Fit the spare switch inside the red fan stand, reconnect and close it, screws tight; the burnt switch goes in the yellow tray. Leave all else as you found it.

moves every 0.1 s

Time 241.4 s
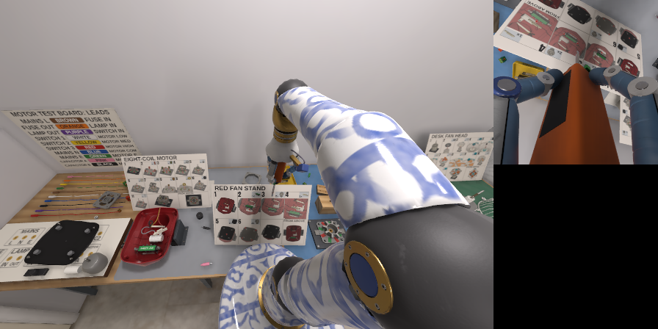C545 R521600340501600500401501511040t500476645i522512646m469516645e530531258 E485545

R448516487500505501500
R448516487500505501500
R448516486500504502500
R448517487500504501500i469480478
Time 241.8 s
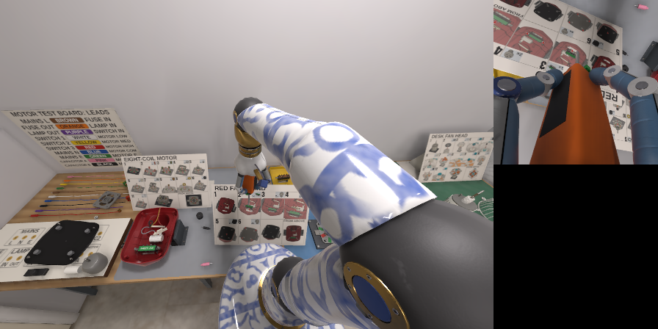C545 R499607334501600501402501518040t500476645i522512646m469516645e529530258 E485545

R448517487500505501500
R448517487500505501500
R448517486499504501500
R448516486499504502500
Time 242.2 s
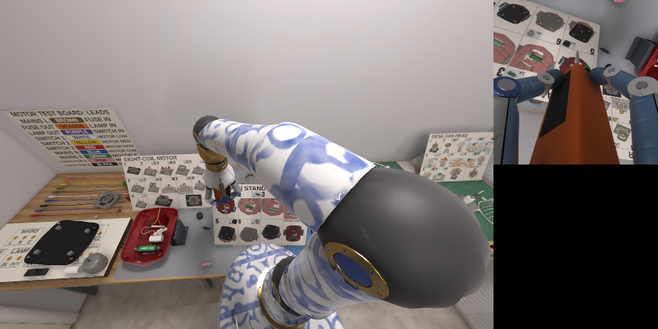C545 R477615328502600500403501525040t500476645i522512646m469516645e525530266 E485545

R448516487500505502500
R448517486500505501500
R447517486500504501500
R447516487500504501500
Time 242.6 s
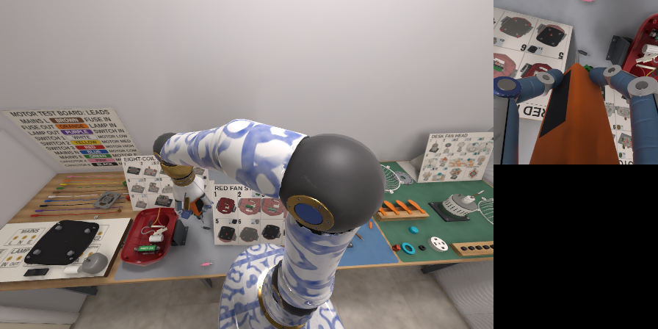C545 R457621323501600500405501531040t500476645i522512646m469516645e518531279 E485545

R448516486500504501500
R448517486500505502500
R448517486500505502500
R447517487500504501500
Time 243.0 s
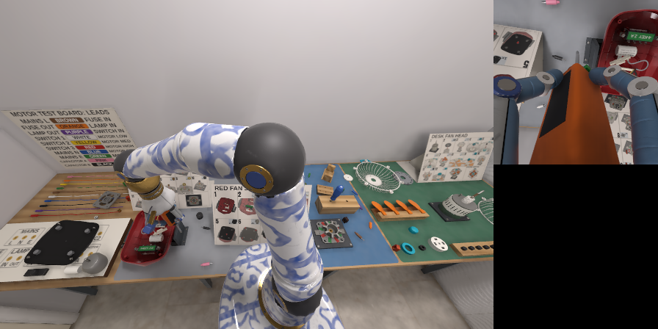C545 R432629316501600500408501538040t500476645i522512646m469516645e504537292 E485545

R448517487500504501500
R452520487500504502500
R458522488500504502500
R470519491500503501500
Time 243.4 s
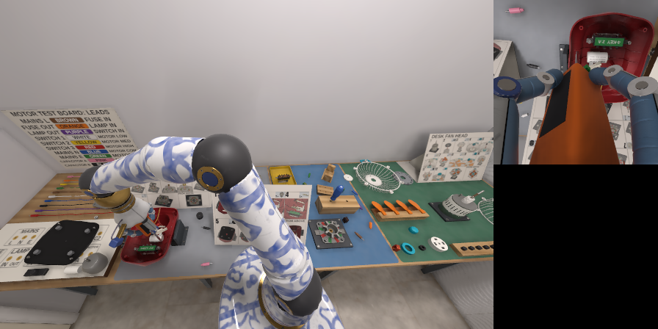C545 R412638311501600500410501544040t500476645i522512646m469516645e487546299 E485545

R481514495500502501500
R492507497
Ri469479478
R500499500
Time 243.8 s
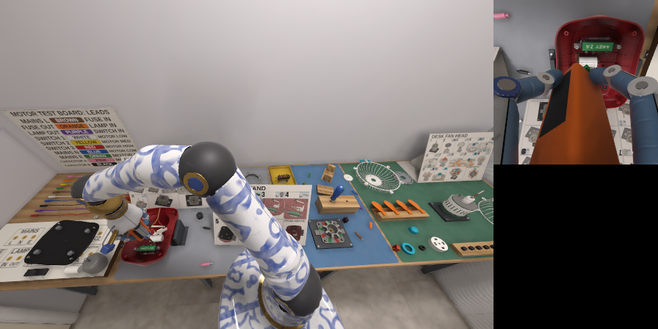C545 R407642310501600500411501545040t500476645i522512646m469516645e483549299 E485545

hold
R500499500
R500501499
R501504499
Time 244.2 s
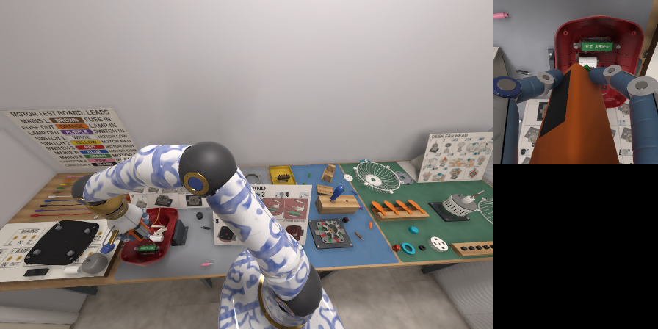C545 R407642310500600500411500545040t500476645i522512646m469516645e483550299 E485545

R501508499501500499500
R501511499
R500510500
R500508500
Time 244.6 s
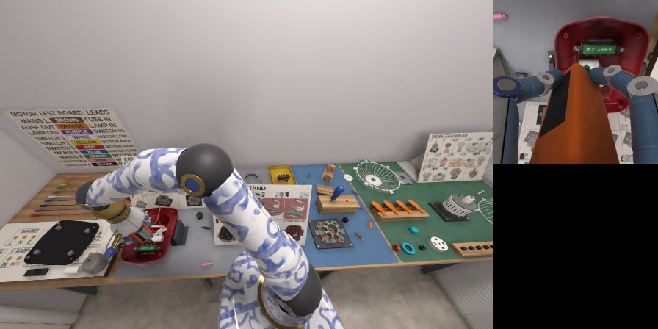C545 R407646309501600500411501545040t500476645i522512646m469516645e481551300 E485545

R501506500
R501506500
R500507500
R500509500
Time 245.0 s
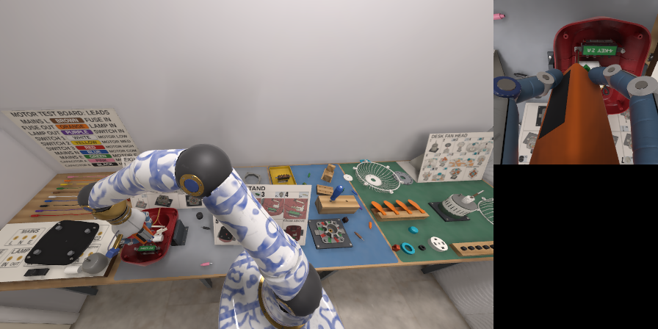C545 R407648309501600501411500545040t500476645i522511645m469516645e480551300 E485545

R500510501
R500510501i467483479m532483484
hold
R500510500
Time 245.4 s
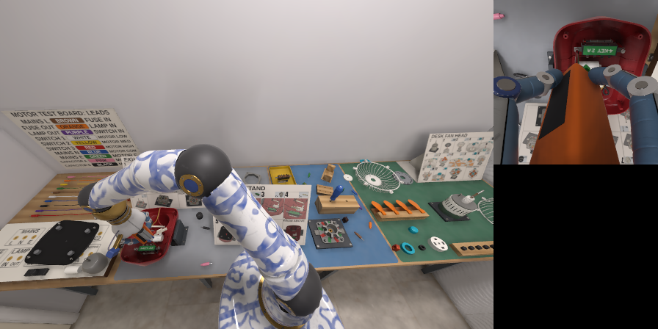C545 R407648310501600501411500545040t500476645i522511645m470516645e480551300 E485545

hold
R500510501
R500510501
R500510501
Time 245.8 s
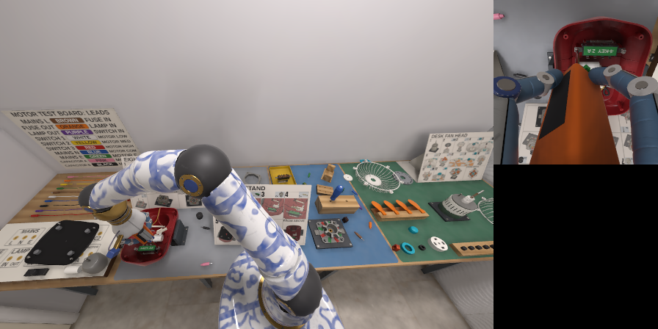C545 R407649310501600501411500545040t500476645i522511645m470517645e480552300 E485545

hold
hold
R500510500
hold
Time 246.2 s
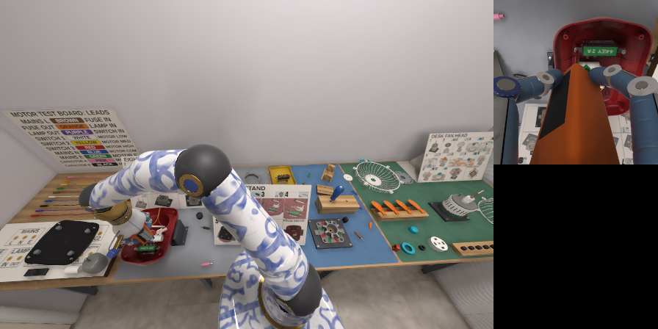C545 R407649310501600501411500545040t500476645i522512645m470517645e480552300 E485545

hold
R500510501
hold
hold
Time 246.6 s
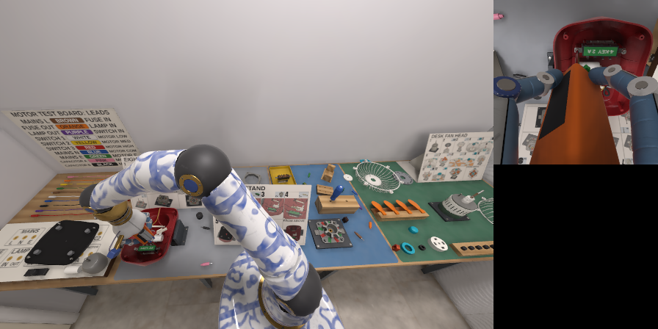C545 R407650310501600501411500545040t500476645i522511645m470517645e480552300 E485545

hold
R500509501
R500509500
R500509500
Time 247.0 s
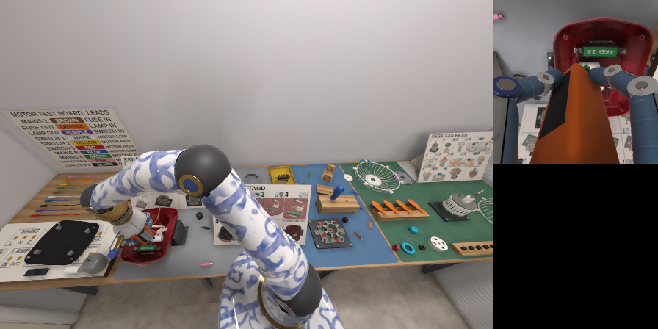C545 R407650310501600500411500545040t500476645i522511645m470517645e480552300 E485545

hold
hold
R499503501
R498499500499502500500
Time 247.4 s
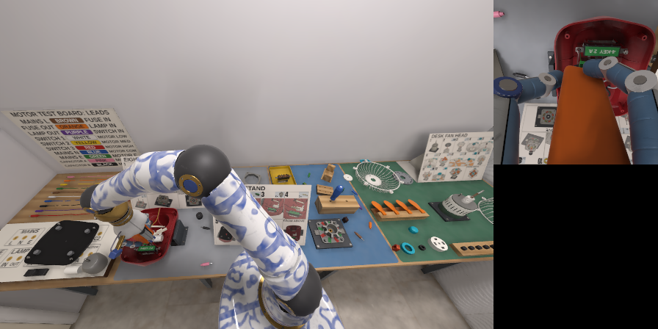C545 R408650310501600501410501544035t500478645i527502645m479519644e480552300 E485545

R498497499
R498495499
R499494499
hold
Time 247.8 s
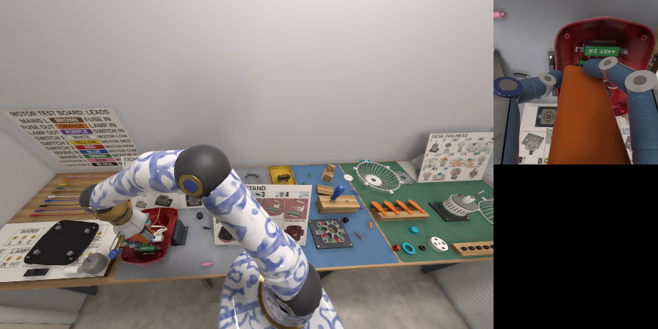C545 R408650310502600501410501544036t500479645i527502645m479519644e480552300 E485545

R499495499
hold
hold
R499495499499499501500
R499495499499495501500
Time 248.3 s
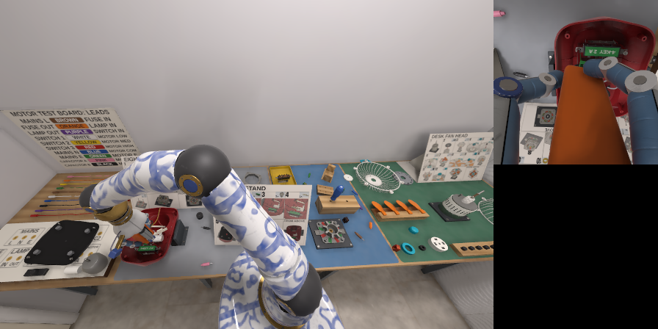C545 R408650310502600501409502542035t500479645i527502645m478519644e480552300 E485545

R500495499500491501500
R500495499500487501500
R501495500500488501500i463490478m524483485
R501498500499492500500
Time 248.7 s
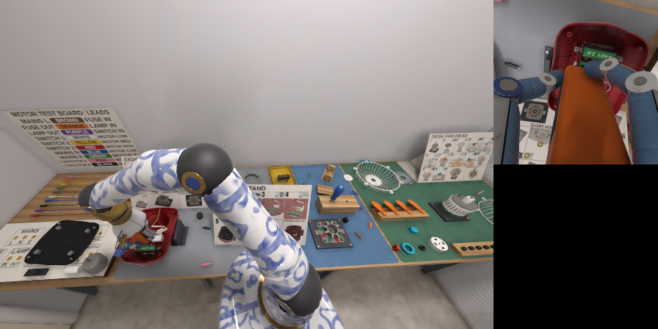C545 R408649310501600501403501526035t500479645i527503645m477517644e481552301 E485545

hold
hold
R501499500t500522488i464489478m526484485
hold
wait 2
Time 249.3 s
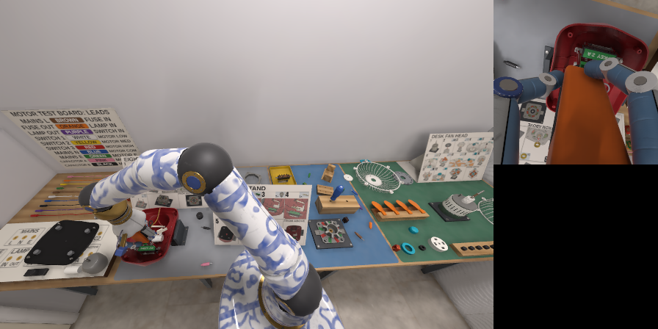C545 R408649309501600500403501524035t500479645i527503645m477518644e481552301 E485545

R501496500
R500490500
R499480499500501500500i464488478m526485485
R494473499500503500500
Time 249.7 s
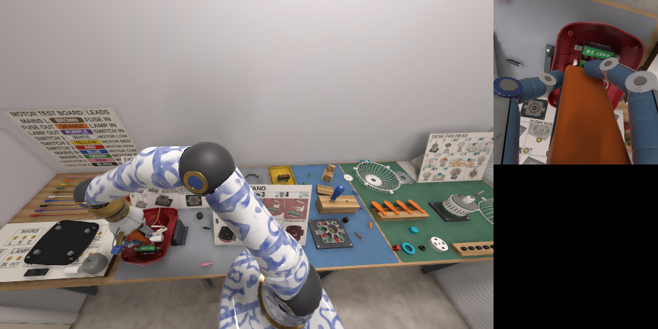C545 R408645309501600500403501525035t500479645i527503645m477518644e482551301 E485545

R480473498500507500500
R465479498500510500500
R454492498500511500500
R453504497500510501500
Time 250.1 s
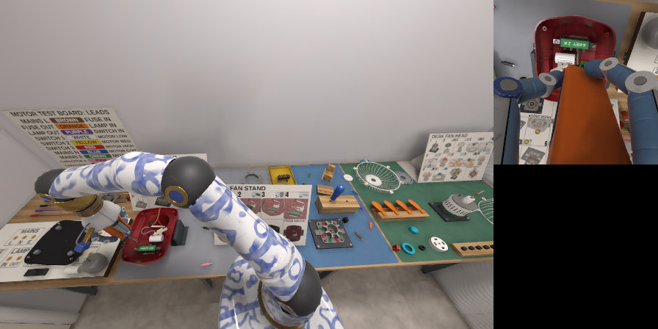C545 R392637309502600500408502539035t500479645i527503645m478518644e473558299 E485545

R466512498501508501500
R483513499501506501500i464487478m526486485
R494508500
hold
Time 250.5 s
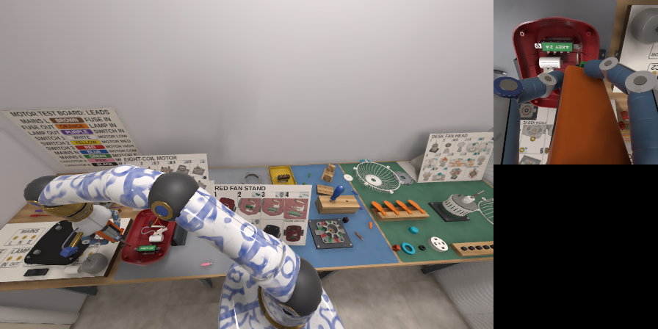C545 R384642308502600500411502546035t500479645i527503645m478519644e464567297 E485545

hold
hold
hold
hold
R501498500
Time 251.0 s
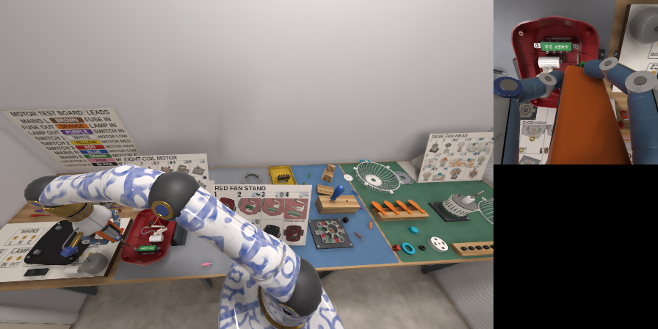C545 R384642308501600500411501546035t500479645i527503645m478519644e464567298 E485545

hold
Rm527487485
hold
hold
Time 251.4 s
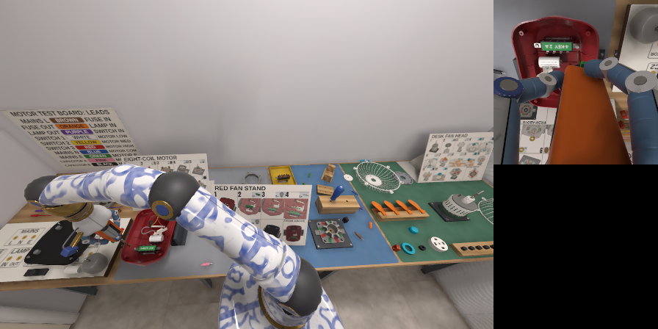C545 R385641308501600500411501546035t500479645i527503645m478519644e464567298 E485545

R501501500
R502504500
R502509501501500500500
R502511501
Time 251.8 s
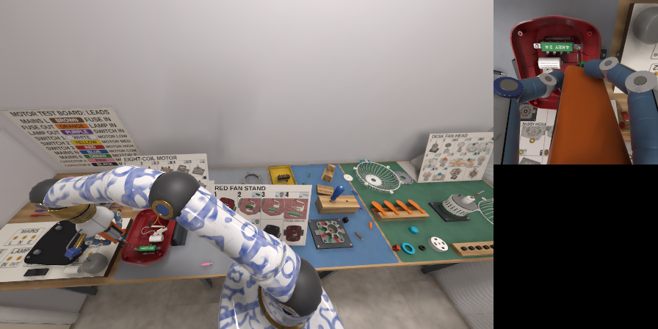C545 R385645309501600501411501545035t500479645i527503645m478519644e464567298 E485545

R502511500i465486478
R502509500500500501500
R501507500
R500505500
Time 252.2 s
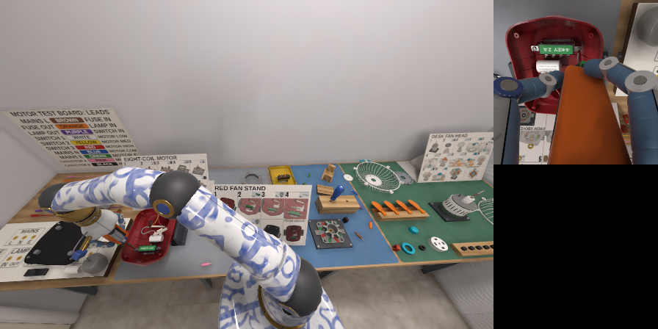C545 R385648309501600501411500545035t500479645i527502645m479519644e464567298 E485545

R500505500
R500507500
R500508500
R500508500
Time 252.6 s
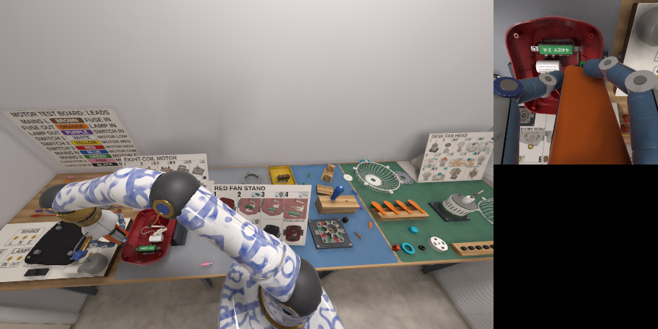C545 R385649309500600501411500545035t500479644i527502645m479519644e464567299 E485545

R500509500
hold
Ri462492479m522480486
hold
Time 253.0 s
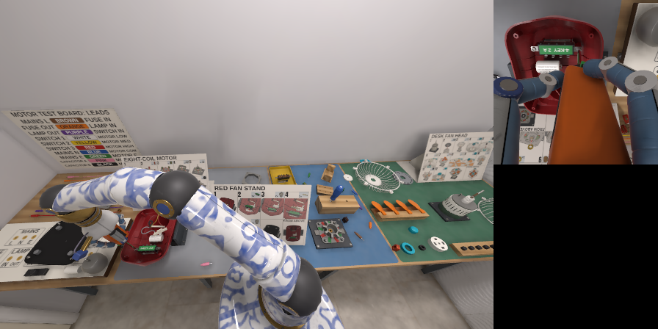C545 R385649309500600501411499545035t500479644i527502645m478519644e464567299 E485545

R500509500
hold
hold
hold
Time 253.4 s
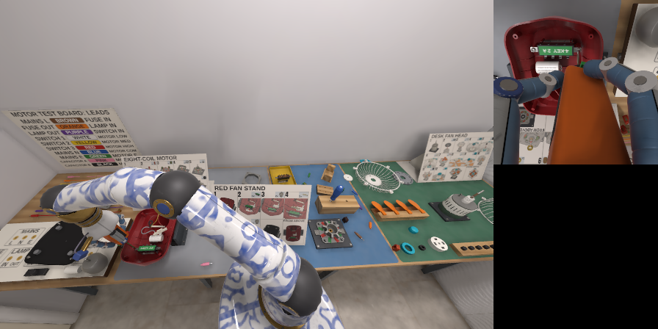C545 R385649309500600501411499545035t500479644i527502645m478518644e464567299 E485545

R500508501
R500508501
R500508500
R500508500
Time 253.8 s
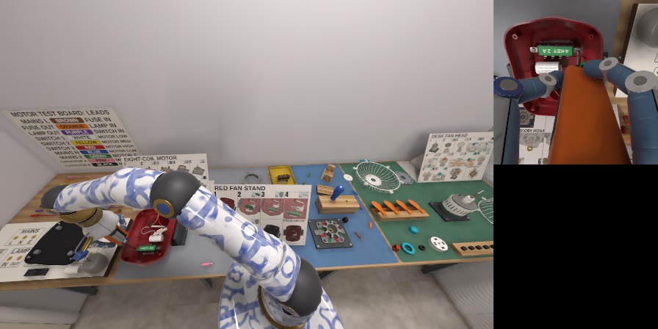C545 R385650309500600501411500545035t500479644i527502645m478518644e464567299 E485545

hold
R500508501
hold
hold
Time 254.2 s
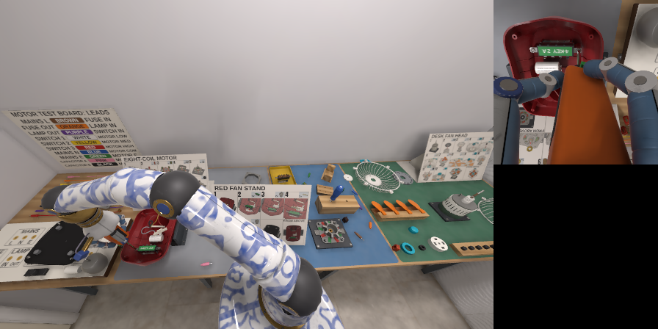C545 R385650309500600501411500545035t500479644i527502645m478518644e464567299 E485545

R500508500
hold
hold
R500506500
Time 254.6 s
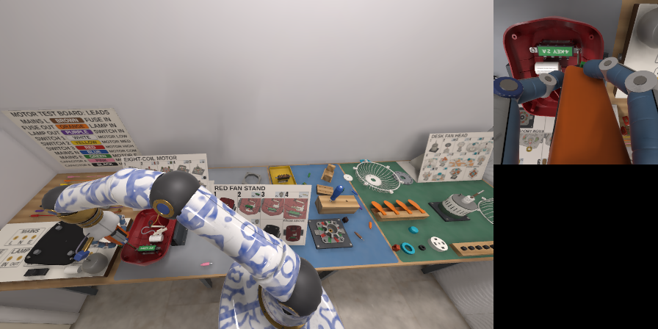C545 R385650309500600501411500545035t500479644i527502645m478518644e464567299 E485545

R500502500
R500498500
R500496500
R500494500i462494479m521478486
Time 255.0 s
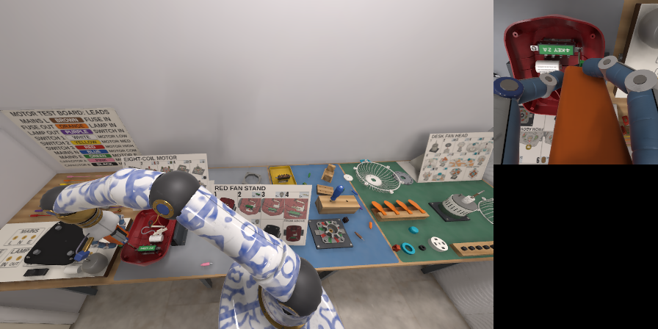C545 R386650308501600502410500544035t500480644i528501645m480521644e464567298 E485545

hold
Ri461494479m519476486
R500494500
hold
hold
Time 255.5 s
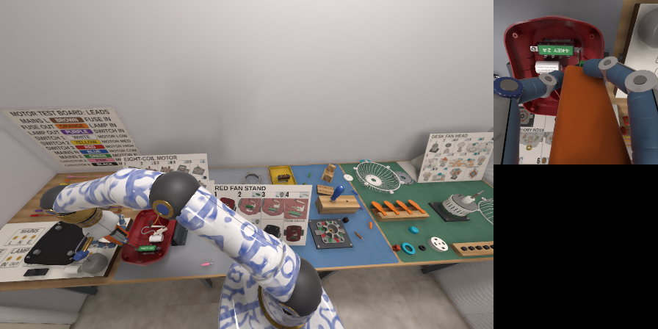C545 R386650308501600501410500545035t500479645i527501645m479519644e464567298 E485545

R501494500500498500500
R501494500500495500500
R501494500500490501500
R502494500500487501500
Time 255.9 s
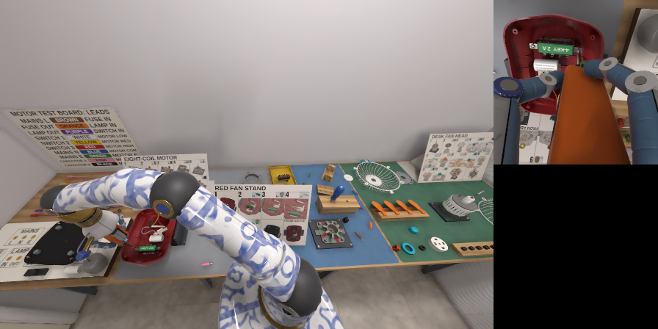C545 R386650308501600501407500536035t500479645i526503645m477517645e465567299 E485545

R502494500500489500500m524480485
R502495500500492500500
R501500500i466488479m529485484
hold
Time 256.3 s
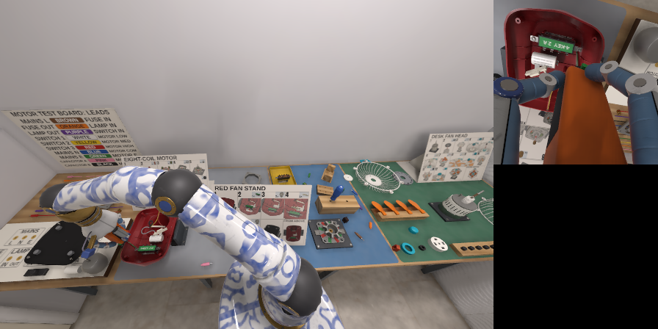C545 R386649309500600501403500524035t500479645i524506645m473514645e465567300 E485545

hold
Ri466487479m530486484
hold
R500496500
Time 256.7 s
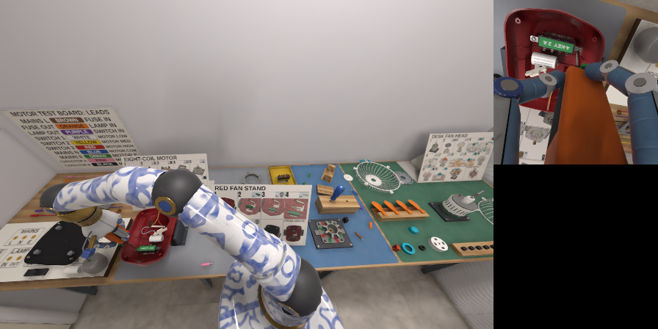C545 R386649309500600501403500524035t500479645i525505645m474516645e465567299 E485545

R501492500i467487479m530486483
R504485500
R508478502
R519473505i467486479m530487483
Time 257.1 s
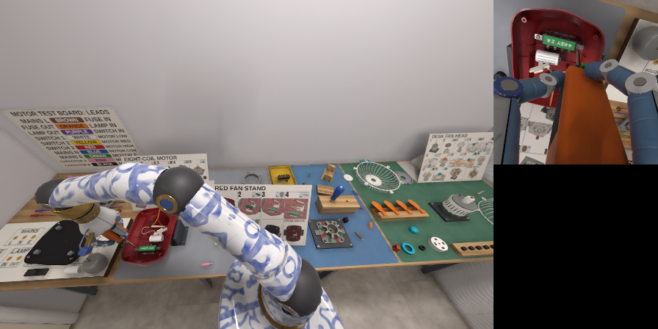C545 R387643309500600501403500525035t500479645i525504645m475517645e467564299 E485545

R532470507
R543473510
R550478511
R553482512500500499500
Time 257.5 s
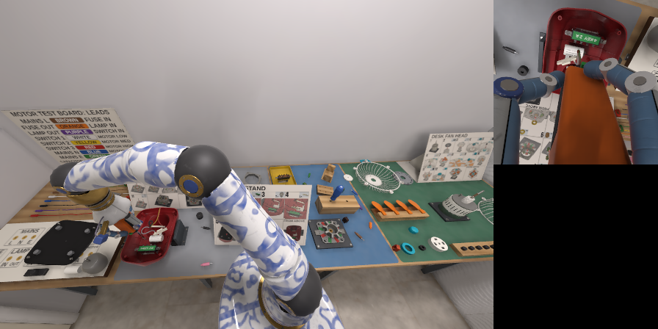C545 R401633312500600501403499524035t500480644i526503645m477518644e483549299 E485545

R554483513
R555483513
R555483513
R554484512
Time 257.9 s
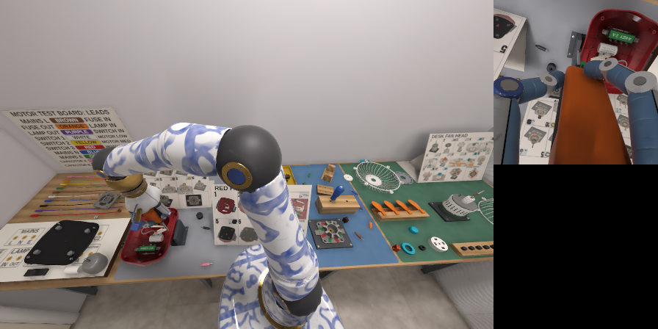C545 R424626318499600502403499524035t500480644i526503645m477518644e502538293 E485545

R554484512
R554483513
R554483513
R554484512
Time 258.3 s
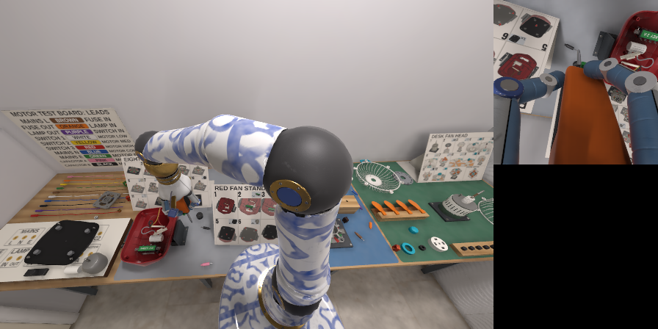C545 R450619324499600502403499524035t500480644i526503645m477519644e517531281 E485545

R554484512
R554483513
R554483513
R554484513
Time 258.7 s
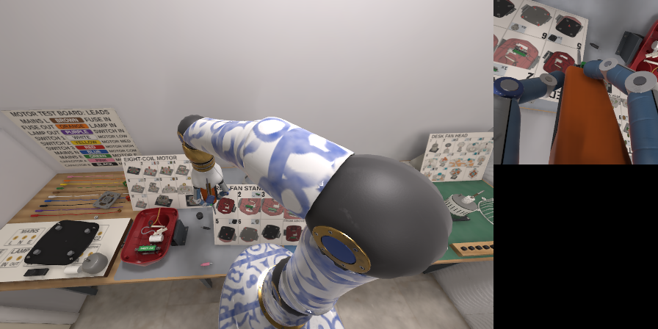C545 R473612330499600502403499524035t500480644i526503645m477519644e525530267 E485545

R554483513
R554483513
R554484513
R554484513
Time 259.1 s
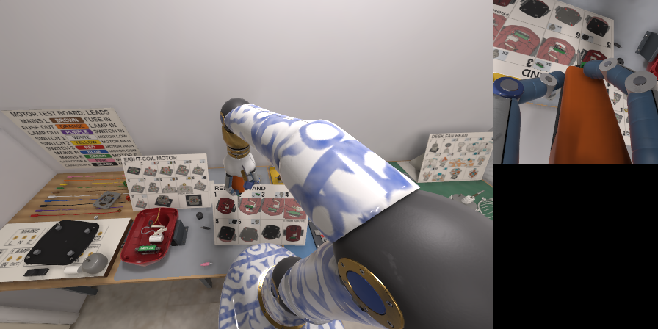C545 R496605335499600502403499524035t500480644i526503645m477519644e529530259 E485545

R554483513
R554483513e498500499
R554484514
R555487514
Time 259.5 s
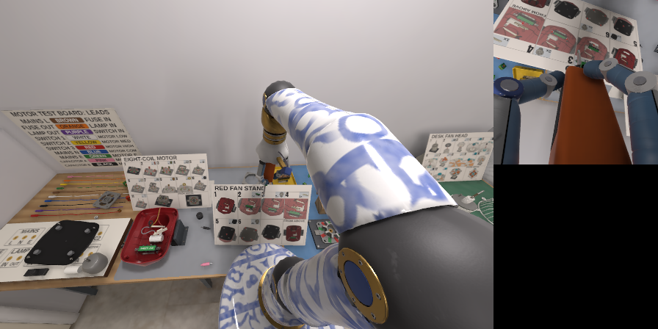C545 R519599341500600502403499524035t500480644i526503645m477519644e529531258 E485545

R556491513
R556495514
R557497514
R556499514
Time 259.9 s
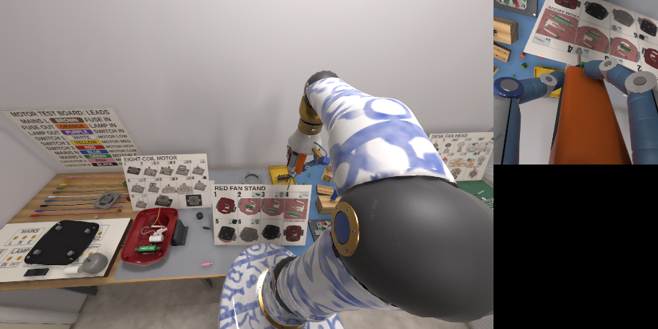C545 R540596346500600502403499524035t500480644i526503645m477519644e529530265 E485545

R557499514
R556499514
R556500514
R557503514
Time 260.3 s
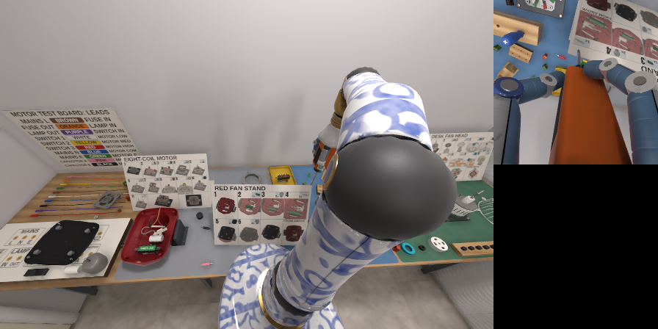C545 R567596352500600501403499524035t500480644i526503645m477519644e532530277 E485545

R556507514
R554512513
R554516513
R554519513
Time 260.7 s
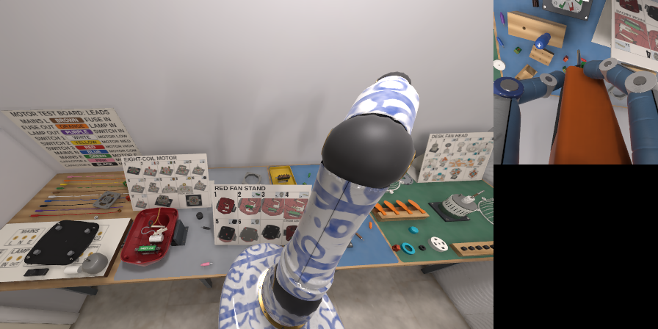C545 R590601358500600501403499524035t500480644i526503645m477519644e538534294 E485545

R554520513
R553520513
R551521513
R546528512
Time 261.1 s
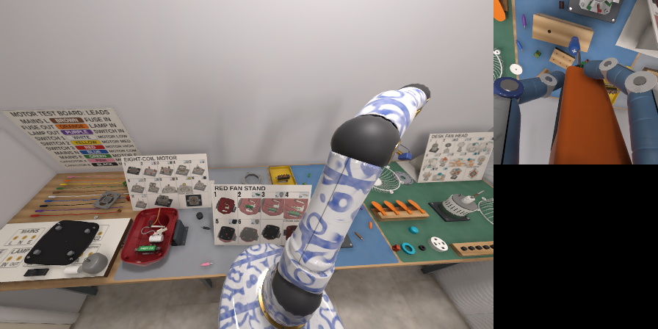C545 R613611363499600501403499524035t500480644i526503645m477519644e551543309 E485545

R541535510
R534542508
R528547507
R522549506
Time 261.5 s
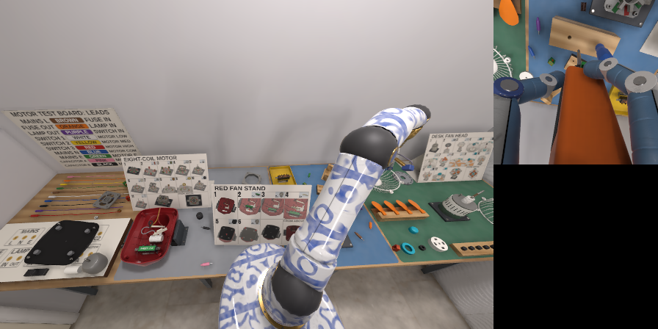C545 R627628367499600501403499525035t500480644i526503645m477519644e562554317 E485545

R516547505t499520489i465488479
R509537503
R503524501
R501511500
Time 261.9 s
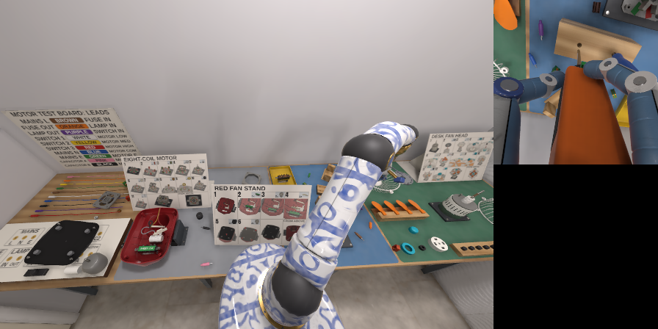C545 R632644368500600501403499525035t500480644i526503645m477519644e567560321 E485545

hold
hold
hold
R499502499
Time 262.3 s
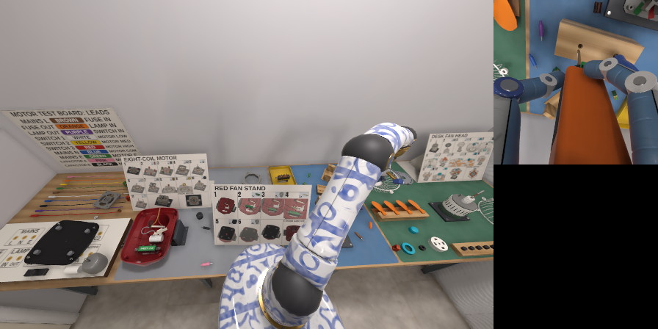C545 R632645368500600502403500525035t500480644i526503645m477519644e567561321 E485545

R499506499
R500510500501499501500
R500513500
R500515499500500501500
